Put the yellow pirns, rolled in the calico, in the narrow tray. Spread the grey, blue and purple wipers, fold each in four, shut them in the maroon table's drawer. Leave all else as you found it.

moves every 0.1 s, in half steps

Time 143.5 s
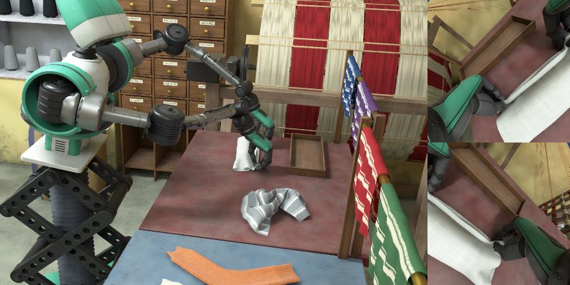C523 R544677616488599500599512496000t516543622i521556625m504554624r487552622l472553609e470617552 L553675666489599503404488527000t515461625i521447626m504449625r487453622l472451610e466584698

R508500498 L509500500
R510500497 L511500499
R510498497 L511500499
R510498497 L511500499
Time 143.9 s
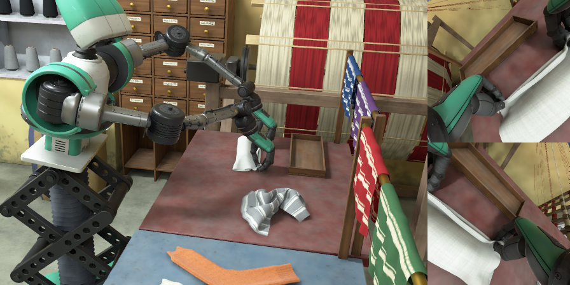C523 R546677616488599500599512496000t516543622i521556625m504554624r487552622l472553609e470617553 L555675666489599503404488527000t515461625i521447626m504449625r487453622l472451610e467585696

R508498498 L512500501
R507500496 L510500502
R505500497
R504500498 L503500501
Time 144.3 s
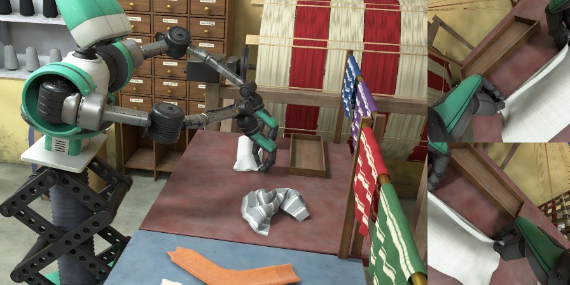C523 R547677616488599500599512496000t516543622i521556625m504554624r487552622l472553609e470617554 L556675666488599503404488527000t515461625i521447626m504449625r487453622l472451610e468586696

hold
hold
L500500500
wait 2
R504498498t501512495i500491497m500499499r500501500l500502500 L504498498t501491497i500506498m500501499r500498500l499498500
R505498497t500500499i500500499m500505501r500508500l500507501 L506498499t500500499i500498500m500494500r500493500l498490501
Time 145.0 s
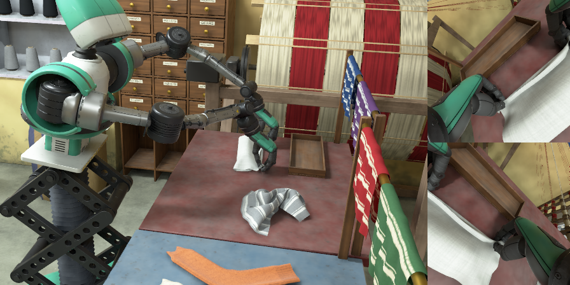C523 R548677615488599500599512496000t516543622i521556625m504554624r487552622l472554609e470616554 L557675666489599503404488527000t515461625i522447626m504448625r487452622l472450610e468587695

R506498499t499487501i500509500m500512501r500510500l500511500 L508498498t500511500i500488500m500489500r500482500l499483501
R506498499t499482502i500512500m500513501r500514500l500513500 L506498499t500514499i499486499m500485500r499478502l500480500
R506496499t499482503i500512501r500511500l501508499 L506496499t500514500m500488500r500486500l501488499
R506496499t500491502i500506501l501508500 L506496499t500507499i500493499l502495499
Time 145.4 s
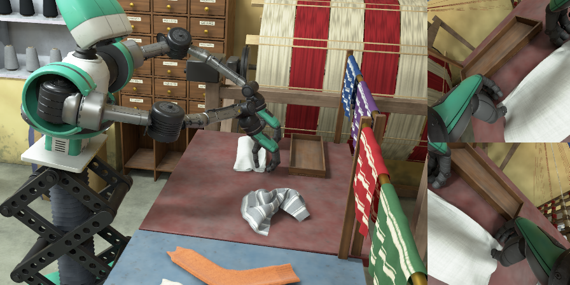C523 R549677615488599500599512496027t515526624i521568625m504568625r487567622l472567609e470616555 L558675666489599503404488527026t515474624i521433625m504433625r487431622l472431610e469587694

Ri500501500 Lt500503500i500497500l501498499
Rl500503500 Lr501499500
R500494500 L500496500t500506500i500494500m500494500r500494500l500493500
R500490500 L500492500t500511500i500489500m500489500r500489500l500490500
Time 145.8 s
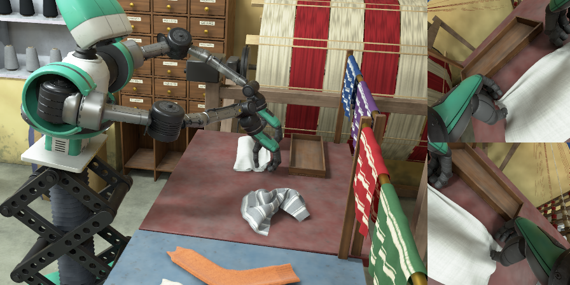C523 R550676615488599500599512496028t515525625i521568625m504568625r487569622l473571609e470616556 L559675665489599503404488527034t515478624i521429625m504429625r487428622l472426609e469587694

R498482501501500497500 L498486501499500498500t500516500i500484500m500485500r500488500l500485500
R496476500500500496500 L497480499498500496500t500518500i500483500m500484500r500486500l501486499
R497466499499500494500 L497474499500500496500t500518500i500482500m500482500r500484500l500486498
R496460500501500493500 L497468499500500496500t500516500m500484500r500484499l500489497
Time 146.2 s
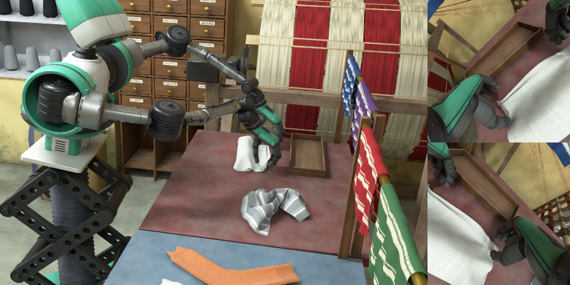C523 R549671615491600500600509496028t515525625i521568625m504568625r487569622l473571609e471614553 L559670665491600503404490527076t515499624i521407626m504408626r487410622l473408608e468585695

R492454493500500491500e509478466 L496464502499500494500t500510500i500491500r500487500l500492497
R485450485500498491500 L493464499497498495500r500493500l500494497
R476452468500496491500 L491464496499498494500r500497500
R463458452502496490500 L486464491499498494500
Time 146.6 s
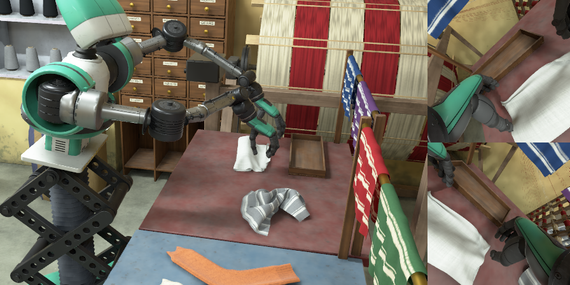C523 R546662611498600500600502497028t515525625i521568625m504568625r487569622l473571609e472611543 L557663665495600502404495526090t515506624i521401626m504401625r487400622l473403606e465581698

R454466436501496488500 L482468487498496492500l499498499
R452472431500494491500 L475470484498494492500
R451474429500494491500 L472476481499494494500
R451474429500494491500e472490406 L470480478499494494500
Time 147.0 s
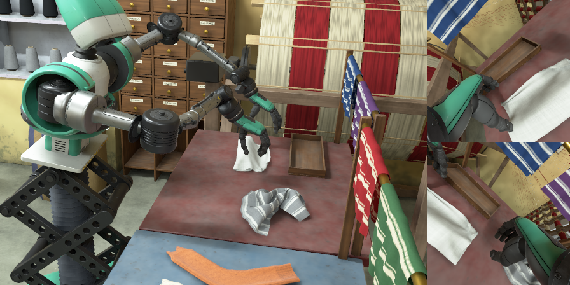C523 R536655597507600501600493501028t515525625i521568625m504568625r487569622l473571609e469610523 L553658662501600500403500523090t515506624i521401626m504401625r487400622l472403606e460575700

R451476429500494491500e467486409 L469484476497492495500
R451476429498494492500 L469482476499492494500
R451476429499494494500 L467484477500492496500
R454476431501494493500 L470484478500492496500
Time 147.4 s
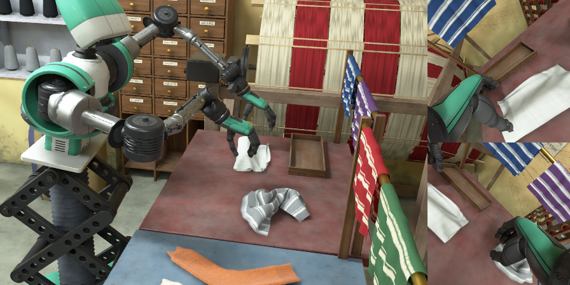C523 R527650583513599501599487505028t515525625i521568625m504568625r487569622l473571609e462608505 L546655657505600500402505517090t515506624i521401626m504401625r487400622l472403606e457568700

R460480442501494493500 L472488481498494496500
R468484453499496494500 L478490484498494496500
R479488468 L485492490
R487494480499498498500 L492496493
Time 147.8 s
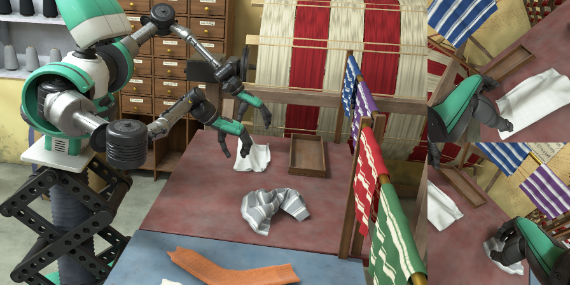C523 R521647574517599501598483507028t515525625i521568625m504568625r487569622l473571609e454608494 L543653654507600499401507514090t515506624i521401626m504401625r487400622l472403606e454566701

L496498497500500500500
hold
hold
hold
hold
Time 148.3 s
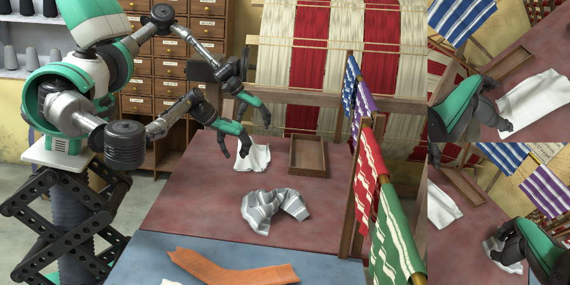C523 R521647574517598501598483508028t515525625i521568625m504568625r487569622l473571609e452607493 L542653654507600499401507514090t515506624i521401626m504401625r487400622l472403606e454566701

L498498510502498499500
L496496527504496498500
L493494547505494497500e475512529
R498498501 L491492564506494494500e464520539
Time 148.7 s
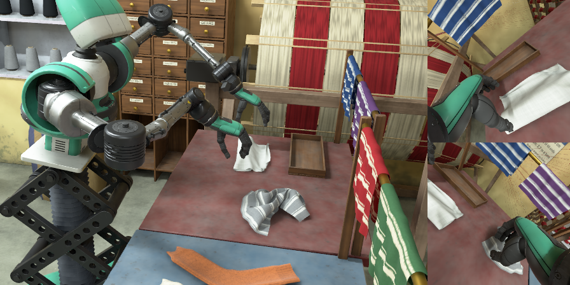C523 R521647574517598501598483508028t515525625i521568625m504568625r487569622l473571609e452607493 L542652660509600502401508511090t515506624i521401626m504401625r487400622l472403606e451567704

L486494576506492494500e455526547
L478498582506490494500e447530549
L472502583506488494500e440542553
L467510579506490494500e437556552
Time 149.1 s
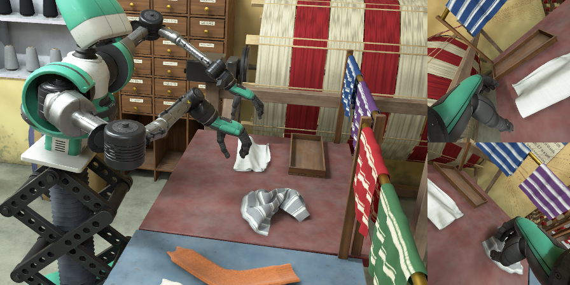C523 R521647574517598501598483508028t515525625i521568625m504568625r487569622l473571609e453607493 L537652677513599506401513504090t515506624i521401626m504401625r487400622l472403606e441574714

Re500492500 L464518569506490494500e436570550
L462524552504492495500e438578542
L462528531502494495500e441590534
R499502498 L467534506500498496500e451606524
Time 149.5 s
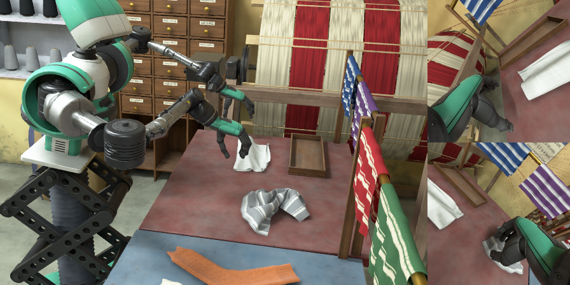C523 R520647574517598501598483508028t515525625i521568625m504568625r487569622l473571609e453607493 L530657686517598509401517499090t515506624i521401626m504401625r487400622l472403606e428590723

L474530482499500494500e461612512
L479526461498502492500e472614499
L485518442495504491500e483612489
L493508424494508489500e495610478
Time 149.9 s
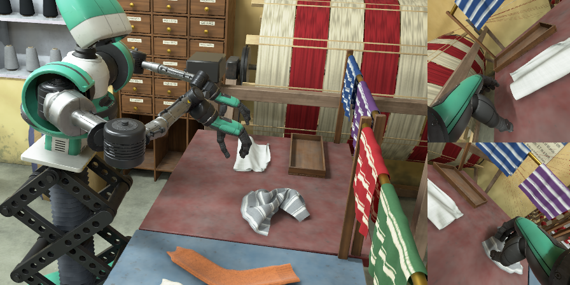C523 R520647574517598501598483508028t515525625i521568625m504568625r487569622l473571609e452607492 L527661678522597506403522501090t515506624i521401626m504401625r487400622l472403606e422613724

L499500417493508488500e505604470
L503488412492510486500e512592462
L504482414493510488500e519582458
L502474419495510487500e521566459
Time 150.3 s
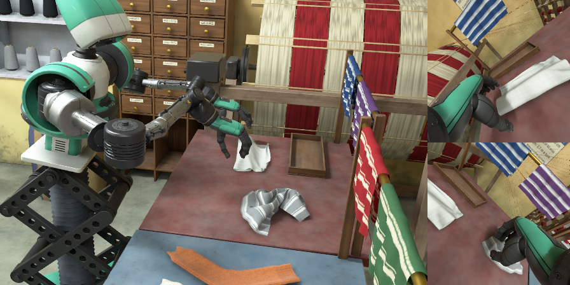C523 R521647574517598501598483508028t515525625i521568625m504568625r487569622l473571609e452607492 L528659660531595500405531506090t515506624i521401626m504401625r487400622l472403606e424632717

L501474429496508488500e521554464
L502476444495506491500e518540470
L503480460496504493500e515528476
L500488475
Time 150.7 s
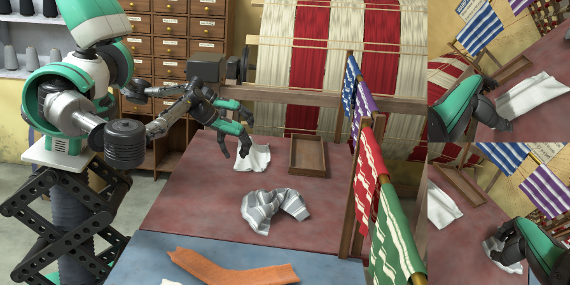C523 R521647574517598501598483508028t515525625i521568625m504568625r487569622l473571609e453607492 L528654649537593497407537509090t515506624i521401626m504401625r487400622l472403606e427641710

L499494489
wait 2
L500500500
hold
L502500499
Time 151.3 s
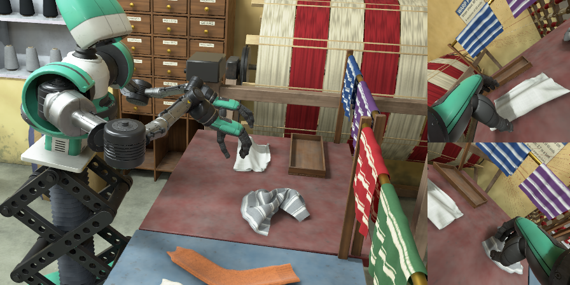C523 R521647574517598501598483508028t515525625i521568625m504568625r487569622l473571609e452607492 L528654649537593497408537509090t515506624i521401626m504401625r487400622l472403606e428642710

L504502498499500503500
L512506496500502509500
L520512494501502515500
L528520489502500521500
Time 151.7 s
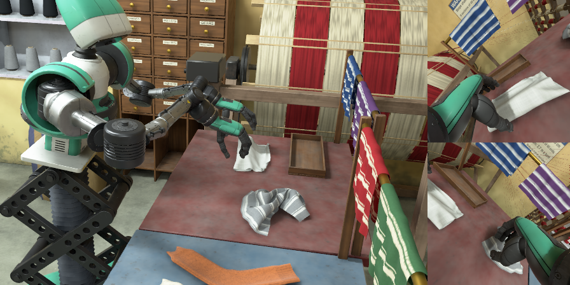C523 R521647574517598501598483508028t515525625i521568625m504568625r487569622l473571609e452607492 L531656648530595497405530510090t515506624i521401626m504401625r487400622l472403606e432642708

L534526487502500526500
L534530487503500528500
L527532490503500523500
L519534492501500520500
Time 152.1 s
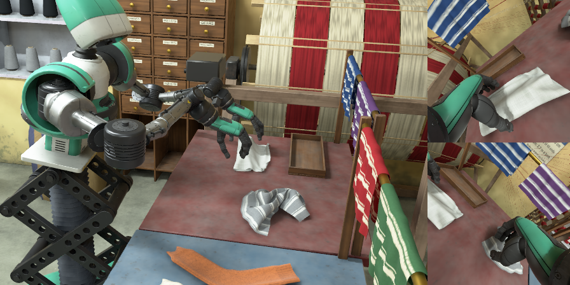C523 R521647574517598501598483508028t515525625i521568625m504568625r487569622l473571609e453607492 L536663645512599499401512510090t515506624i521401626m504401625r487400622l472403606e442644701

L512532496500500513500
L507530496500500509500
L504530498501500506500
L502528499501500506500
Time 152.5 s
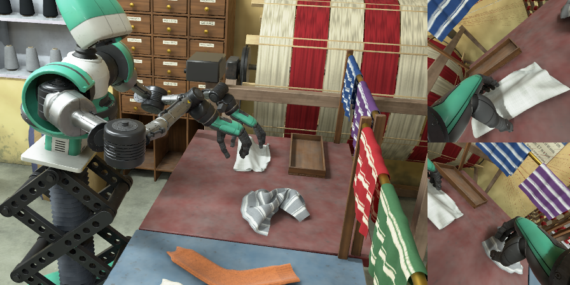C523 R521647574517598501598483508028t515525625i521568625m504568625r487569622l473571609e453607492 L538669645505600499401505510090t515506624i521401626m504401625r487400622l472403606e445646698

L500528500
L500526500500500504500
L500522500
L501514502501500502500
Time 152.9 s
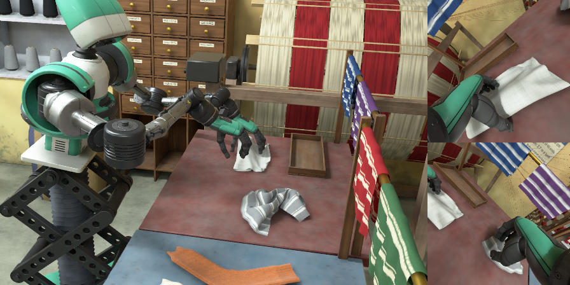C523 R521647574517598501598483508028t515525625i521568625m504568625r487569622l473571609e452607492 L538674645503600499401503510090t515506624i521401626m504401625r487400622l472403606e445647697

L500510500501500502500
hold
L500502500
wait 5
L498498501
hold
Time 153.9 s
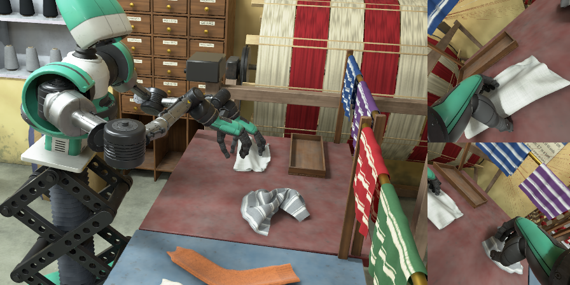C523 R521647574517598501598483508028t515525625i521568625m504568625r487569622l473571609e452607492 L538675645502600500401502510090t515506624i521401626m504401625r487400622l472403606e445647696

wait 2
Lt500495500i500504500m500505500r500505500l500505502
hold
Li500504500m500505500r500505500l500505502
Lt500496500i500504500m500505500r500505500l500506501
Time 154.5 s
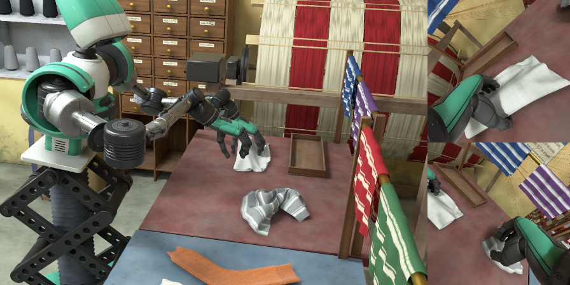C523 R521647574517598501598483508028t515525625i521568625m504568625r487569622l473571609e452607492 L538675645502600500401502510081t515501625i521405626m504405625r487405622l473410609e445647696

Lt500496500m500505500r500505500l500504500
Lt500496500i500504500m500505500r500505500
Lt500496500i500503500m500505500r500505500l499498499
Lt500496500i500503500m500505500r500505500l499497498
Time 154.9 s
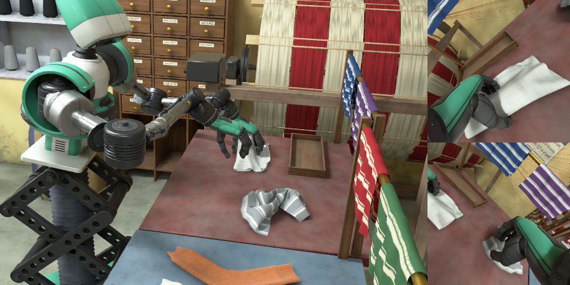C523 R521647574517598501598483508028t515525625i521568625m504568625r487569622l473571609e452607492 L538675645502600500401502510072t515497625i521409626m504411625r487411622l474417611e445647696

Lt500496500i500504500m500505500r500505500l499497498
Lt500496500m500505500r500505500l499492498
Lt500496500i500503500m500505500r500505500
Lt500496500i500504500m500505500r500505500
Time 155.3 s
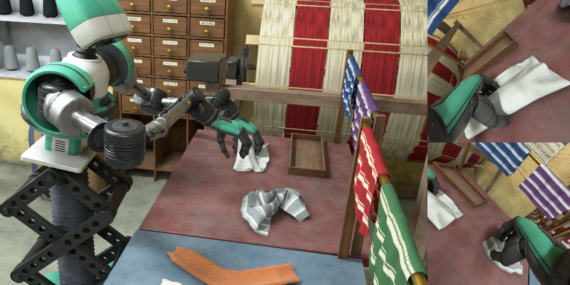C523 R521647574517598501598483508028t515525625i521568625m504568625r487569622l473571609e452607492 L538675645502600500401502510063t515493625i521413626m504417625r487417622l473412610e445647696

Lt500496500m500505500r500505500
Lt500495500i500504500m500505500r500505500
Li500504500m500505500r500505500
Lt500495500i500504500m500505500r500505500
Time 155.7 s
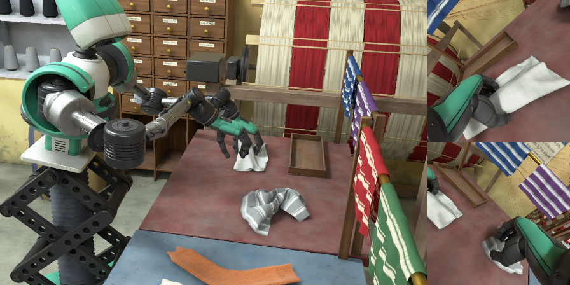C523 R521647574517598501598483508028t515525625i521568625m504568625r487569622l473571609e452607492 L538675645502600500401502510054t515489625i521418626m504422626r487423622l472410609e445647696

Lt500496500i500504500m500506500r500505500
Lt500496500i500505500m500506500r500505500
Lt500496500i500505500m500506500r500505500
Lt500496500i500506500m500506500r500505500
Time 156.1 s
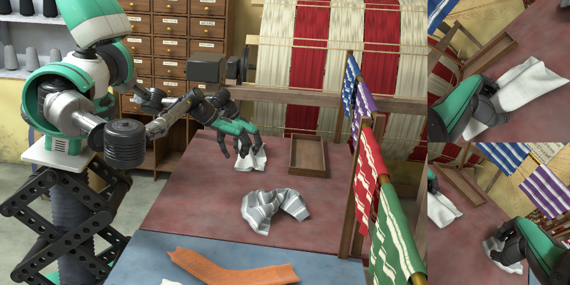C523 R521647574517598501598483508028t515525625i521568625m504568625r487569622l473571609e452607492 L538675645502600500401502510047t516487625i521423626m504427626r487428622l472410609e445647696

Li500506500m500507499r500505500
Lt499499500i500506500m500507499r500506500
Li500507500m500503499r500506500
L500500500t499499499i500507499r500507499
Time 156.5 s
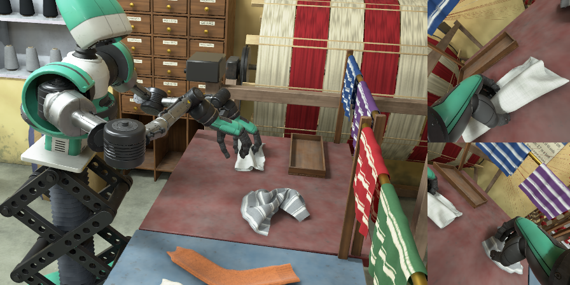C523 R521647574517598501598483508028t515525625i521568625m504568625r487569622l473571609e452607492 L538675645502600500401502510045t516490625i521429626m504431626r487433622l472410609e445647696

Li500507499r500507499
Lt499498500i500508500r500507499
Li500506500r500507499
Li500507499r501507499
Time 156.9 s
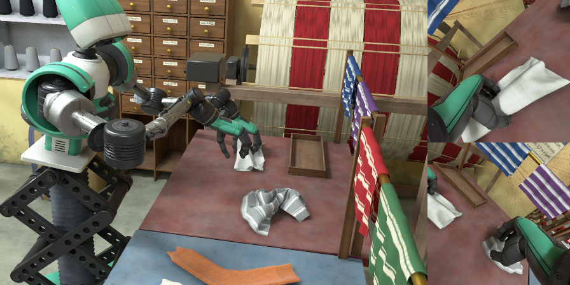C523 R521647574517598501598483508028t515525625i521568625m504568625r487569622l473571609e452607492 L538675645502600500401502510047t516494624i521433627m504431625r487437622l472410609e445647696

Lt499497500i500510499r501507499
Lt499497500i500509499r501507499
Lt500495500i500504499m500501500r500502499
Lt500488500i500505497m500503499r500501499
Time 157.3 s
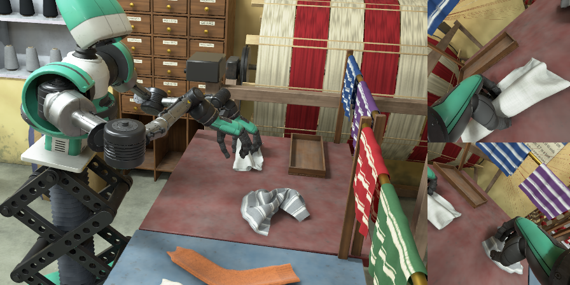C523 R521647574517598501598483508028t515525625i521568625m504568625r487569622l473571609e452607492 L538675645502600500401502510049t515498624i521437627m504431625r487440623l472410609e445647696

Lt500483500i500507497m500504499
Lr500502499
hold
hold
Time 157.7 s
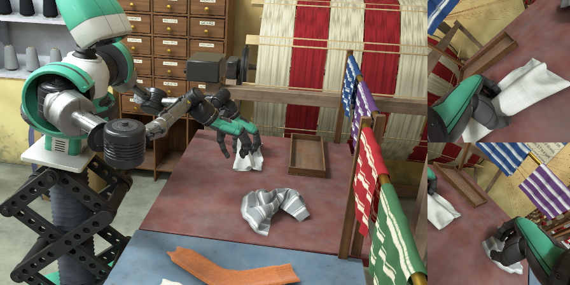C523 R521647574517598501598483508028t515525625i521568625m504568625r487569622l473571609e452607492 L538675645502600500401502510044t515494624i521436626m504435624r487439622l472410609e445647696

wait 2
L500498500
L500496500
L502490499
L503486501
L504480500
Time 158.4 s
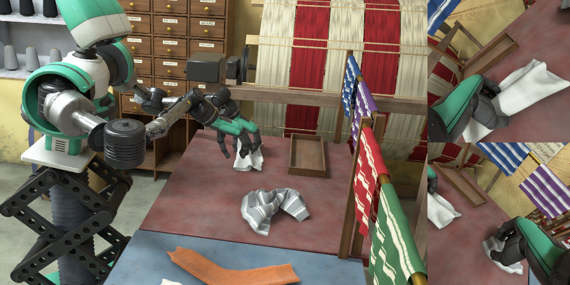C523 R521647574517598501598483508028t515525625i521568625m504568625r487569622l473571609e453607492 L538674645502600500401502510044t515494624i522435626m504435624r487439622l472410609e446646696

L505476502
L510472502499502498500
L514472501
L519474501501502497500
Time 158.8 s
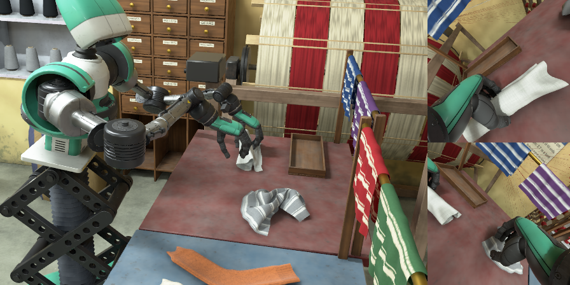C523 R521647574517598501598483508028t515525625i521568625m504568625r487569622l473571609e453607492 L540669645502600499401503511044t515494624i522435626m504435624r487439622l472410609e448645696

L522476502
L519478501500502496500
L514482501
L510488502
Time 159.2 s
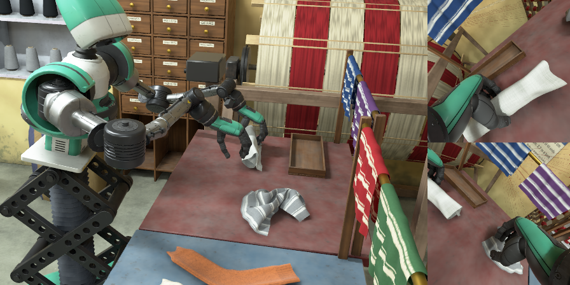C523 R521647574517598501598483508028t515525625i521568625m504568625r487569622l473571609e453607492 L544664645505600500401505512044t515494624i522435626m504435624r487439622l472410609e450644695

L505492502
hold
hold
L500498500
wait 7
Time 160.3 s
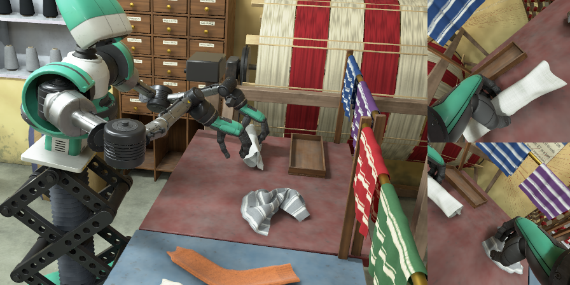C523 R521647574517598501598483508028t515525625i521568625m504568625r487569622l473571609e452607492 L545664646505600500401505512044t515494624i522435626m504435624r487439622l472410609e451644694

L504498500
L510496502499502498500
L519496506
L528496510499504498500
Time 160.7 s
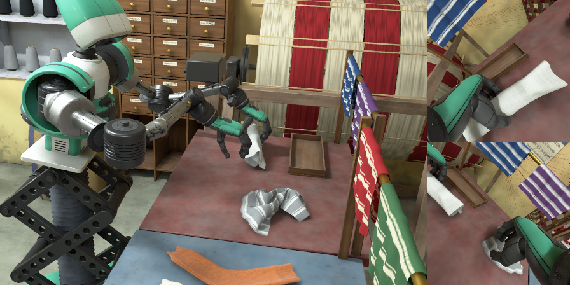C523 R521647574517598501598483508028t515525625i521568625m504568625r487569622l473571609e452607492 L547663646506600499401506513044t515494624i522435626m504435624r487439622l472410609e452643694

L541494512501506497500
L550492514500506496500
L553492515499506494500
L554492512499504494500
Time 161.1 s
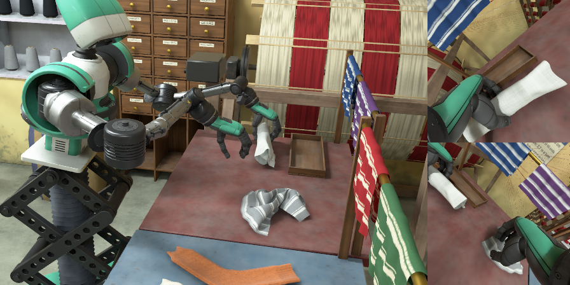C523 R521647574517598501598483508028t515525625i521568625m504568625r487569622l473571609e452607492 L558662649508600498402508518044t515494624i522435626m504435624r487439622l472410609e456641691

L553494510499504494500t500486500i499510498m500501500
L553494506499504494500
L552494504499504494500
L552496499498502492500t500485499m500501500
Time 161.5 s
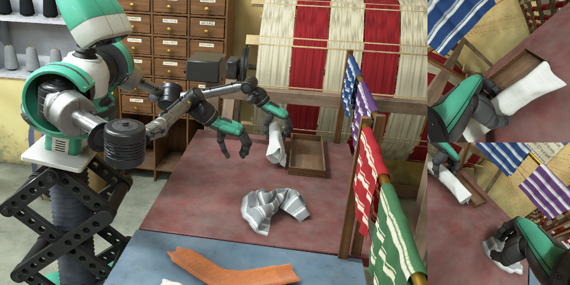C523 R521647574517598501598483508028t515525625i521568625m504568625r487569622l473571609e453607492 L569661650512599497403512520043t515493625i521435627m504436625r487439622l472410609e462638686

L551498498498502492500i500511497
L550498496500500491500
L548496492500500491500m500502500
L547498491500500491500
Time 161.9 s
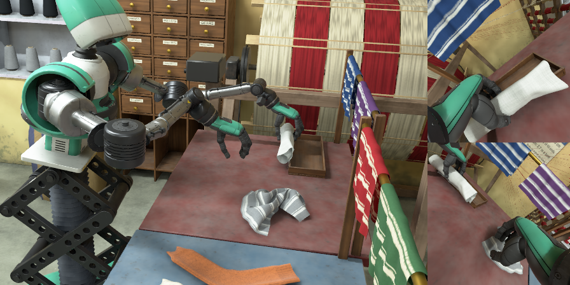C523 R521647574517598501598483508028t515525625i521568625m504568625r487569622l473571609e453607492 L579661649517599496404517521043t515493624i522435627m504436625r487439622l472410609e468635680

L545500492498500492500i499512497
L544500493498500492500t500485499m500502499
L539500493498500492500
L535502493
